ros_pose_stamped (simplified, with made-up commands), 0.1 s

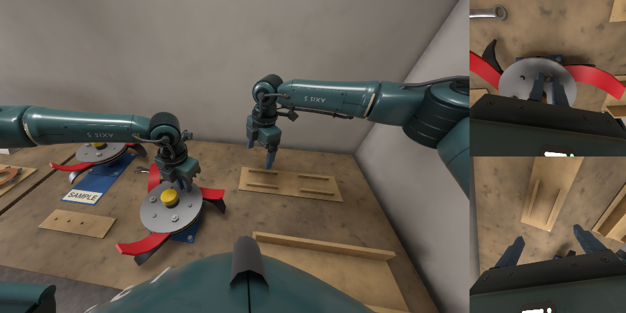R 511 -51 166, 0 1 -100, -87 -49 0, 98. L 404 174 117, 1 0 -100, -37 -93 0, 16. Base. Camera 112 5 527, 73 4 -68, 6 -100 0
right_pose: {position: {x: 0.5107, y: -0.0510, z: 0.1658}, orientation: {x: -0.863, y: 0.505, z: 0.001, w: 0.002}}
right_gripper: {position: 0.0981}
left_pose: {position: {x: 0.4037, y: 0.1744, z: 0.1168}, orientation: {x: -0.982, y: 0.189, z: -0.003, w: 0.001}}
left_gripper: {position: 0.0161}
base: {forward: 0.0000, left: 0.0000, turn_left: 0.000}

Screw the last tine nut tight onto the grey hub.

right_pose: {position: {x: 0.5107, y: -0.0507, z: 0.1659}, orientation: {x: -0.863, y: 0.505, z: 0.001, w: 0.002}}
left_pose: {position: {x: 0.4037, y: 0.1749, z: 0.1168}, orientation: {x: -0.981, y: 0.194, z: -0.002, w: 0.003}}
left_gripper: {position: 0.0092}
